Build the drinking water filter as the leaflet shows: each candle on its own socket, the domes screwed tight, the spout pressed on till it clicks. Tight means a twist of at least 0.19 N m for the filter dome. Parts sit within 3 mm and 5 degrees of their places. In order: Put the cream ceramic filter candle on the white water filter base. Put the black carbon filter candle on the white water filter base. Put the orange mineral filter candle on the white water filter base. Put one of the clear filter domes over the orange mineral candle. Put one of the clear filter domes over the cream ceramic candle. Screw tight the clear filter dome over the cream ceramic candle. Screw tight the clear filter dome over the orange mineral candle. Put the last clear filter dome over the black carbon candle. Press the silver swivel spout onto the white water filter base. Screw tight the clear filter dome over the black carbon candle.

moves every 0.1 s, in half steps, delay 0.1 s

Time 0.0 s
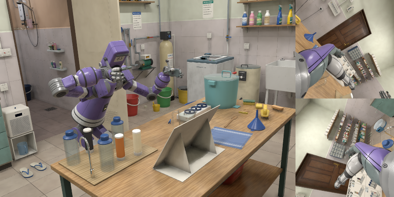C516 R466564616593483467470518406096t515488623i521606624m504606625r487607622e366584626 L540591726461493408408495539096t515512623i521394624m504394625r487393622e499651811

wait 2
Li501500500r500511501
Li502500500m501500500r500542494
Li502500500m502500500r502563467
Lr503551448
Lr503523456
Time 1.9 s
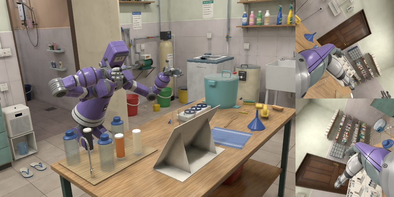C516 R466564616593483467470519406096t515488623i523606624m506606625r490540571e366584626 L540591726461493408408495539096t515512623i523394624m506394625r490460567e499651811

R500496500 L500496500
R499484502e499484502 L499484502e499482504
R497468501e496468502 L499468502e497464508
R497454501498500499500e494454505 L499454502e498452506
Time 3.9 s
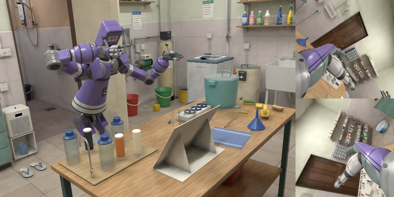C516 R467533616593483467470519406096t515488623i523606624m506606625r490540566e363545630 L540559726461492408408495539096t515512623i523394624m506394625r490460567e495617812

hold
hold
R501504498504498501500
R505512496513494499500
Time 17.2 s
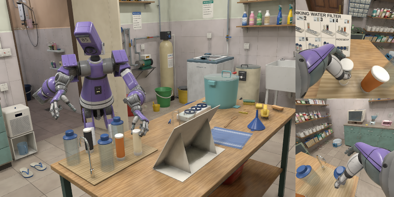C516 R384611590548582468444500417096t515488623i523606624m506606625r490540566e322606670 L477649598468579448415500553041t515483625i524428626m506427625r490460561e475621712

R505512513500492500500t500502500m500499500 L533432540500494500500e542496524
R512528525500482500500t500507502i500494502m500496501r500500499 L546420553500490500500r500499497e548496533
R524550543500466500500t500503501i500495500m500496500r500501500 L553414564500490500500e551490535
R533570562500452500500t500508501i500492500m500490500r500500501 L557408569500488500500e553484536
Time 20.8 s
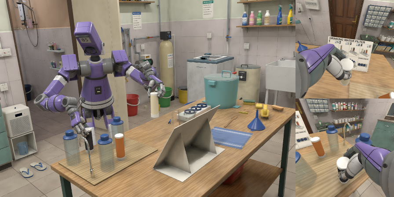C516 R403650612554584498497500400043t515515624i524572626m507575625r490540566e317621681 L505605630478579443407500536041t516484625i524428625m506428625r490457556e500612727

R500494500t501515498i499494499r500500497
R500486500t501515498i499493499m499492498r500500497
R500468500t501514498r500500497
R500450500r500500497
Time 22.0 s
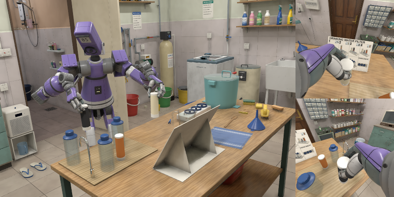C516 R402613611553584497494500400041t515518624i523573625m506574625r490542557e320605671 L505605630478579443407500536041t516484625i524428625m506428625r490457556e500612727

R440450449500546500500
R432464443500552500500
R432470441500552500500 L500494500500506500500
R442476450499544502500 L500490500500510500500
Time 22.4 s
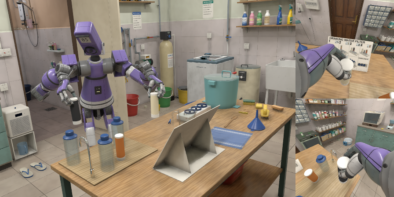C516 R390599600550584481464500407041t515518624i523573625m506574625r490542556e322599668 L505605630478579443407500536041t515484625i524428625m506428625r490457556e500612727

R456482462499534502500 L502490501500512500500
R471490475499522502500 L502492501500510500500
R486494488500512500500 L500494500500506500500
hold
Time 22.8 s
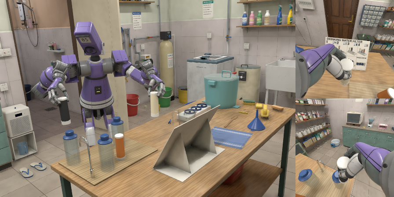C516 R380595591543585469442500419041t515518624i523573625m506574625r490542556e324596666 L505603630474579445409500543041t515484625i524428625m506428625r490457556e501611728

Rt500515498m501492498r500501500
R500500500
B500500501
B500503506
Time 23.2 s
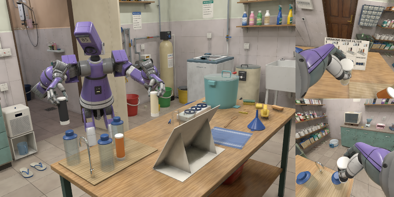C516 R380595590543585468440500420041t515518625i523573625m506574625r490543556e325596665 L505603630474579445410500543041t515484625i524428625m506428625r490457556e501611728

B499508515
B498513527
B498518538
B497523547
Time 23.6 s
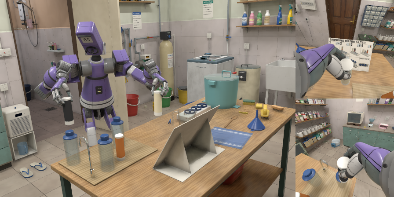C516 R389595591544585470444501417041t514518625i523573625m507574625r490543556e332596664 L512603636476579444408500539041t515484625i524428625m506428625r490457556e505611734

B496528556
L502498504 B495531562
B495534568
B494536573
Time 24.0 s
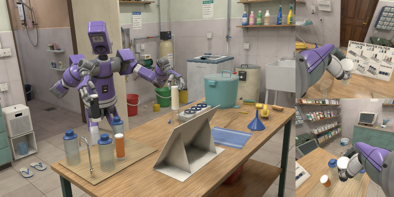C516 R427595598548585478457501410041t514518625i523573625m507574625r490543556e358596661 L542603662485579441403500524041t515484625i524428625m506428625r490457556e518611757

B494536575
R499498502498500499500t502515497 B493537576
Re494494498 B494536573
B494534571
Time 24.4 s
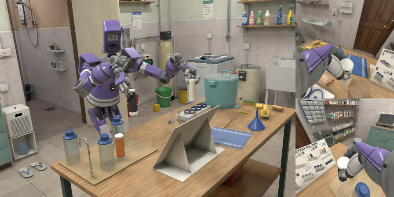C516 R477595618552585488478500402041t514518625i524573625m507574625r490543556e395596664 L574603705498579439400500503041t515484625i524428625m506428625r490457556e531611793

B495531565
B495529561
B496526552
B497521543
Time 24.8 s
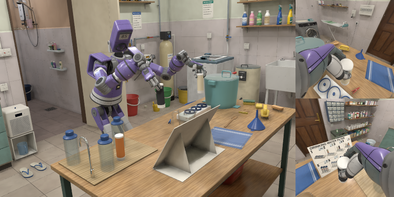C516 R516595644554584499498500400041t515518624i524573625m507574625r490543556e427595673 L595603749510579440401500483041t515484625i524428625m506428625r490457556e535611827

B498516534
B499511522
B500506511
hold
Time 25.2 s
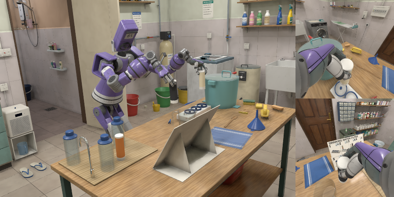C516 R535595662553584504508500400041t515518624i524573625m507574625r490543556e443595681 L602603774516579441404500473041t515484625i524428625m506428625r490457556e534611845

hold
hold
hold
hold
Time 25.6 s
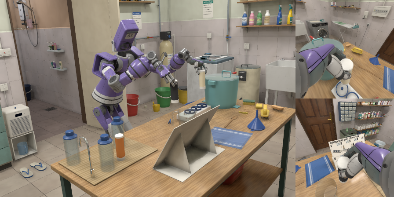C516 R535595662553584505509500400041t515518624i524573625m507574625r490543556e443595681 L602603775517579441404500472041t515484625i524428625m506428625r490457556e534611846

hold
hold
hold
hold
L499512502
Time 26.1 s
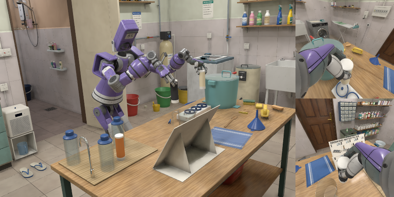C516 R535595662554584505509500400041t515518624i524573625m507574625r490543556e443595681 L602603775517579442404500472041t515484625i524428625m506428625r490457556e534611846

L498532503
L498560506
Rt503515498m499492498 L497578508
L497590508
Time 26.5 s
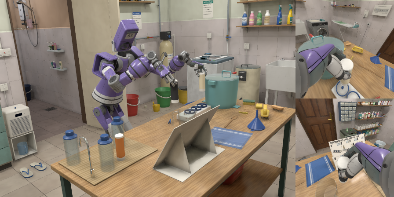C516 R535595662554584505509500400041t515518624i524573625m507574625r490543556e443595681 L602610776517579442404500472041t515484625i524428625m506428625r490457556e532614848

L497586508
L498568506
L498542503
Rt500515497 L499518502
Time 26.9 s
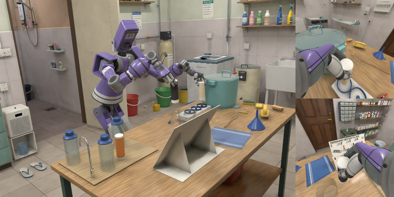C516 R535595662554584505509500400040t516518625i523573625m506574625r490543556e443595681 L601627777517579442404500472041t515484625i524428625m506428625r490457556e526623852

hold
hold
hold
hold
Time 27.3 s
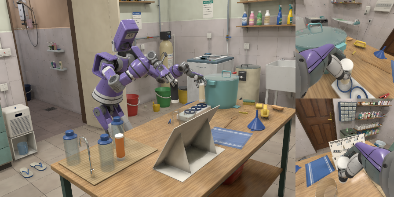C516 R535595662554584505509500400040t516518625i523573625m506574625r490543556e443595681 L601630777517579441404500472041t515484625i524428625m506428625r490457556e525624852

hold
L498498499
hold
hold
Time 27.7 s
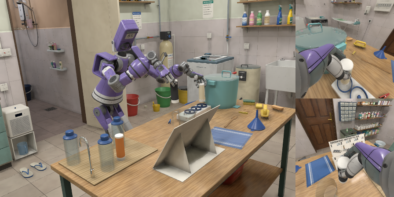C516 R535595662554584505509500400040t516518625i523573625m506574625r490543556e443595681 L601630777517579442404500472041t515484625i524428625m506428625r490457556e525624852

hold
L499502502
L499510502e497500508
L497520501e494504508
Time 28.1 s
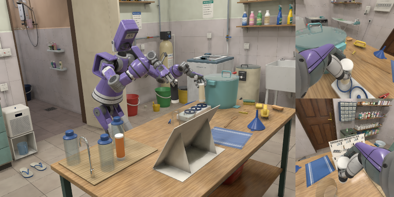C516 R535595662554584505509500400040t516518625i523573625m506574625r490543556e443595681 L601631777517579441404500472041t515484625i524428625m506428625r490457556e525624852

Rt500515497 L498526499e492508504
L499528497e493510500
L502524497502500501500
L502522494505500503500
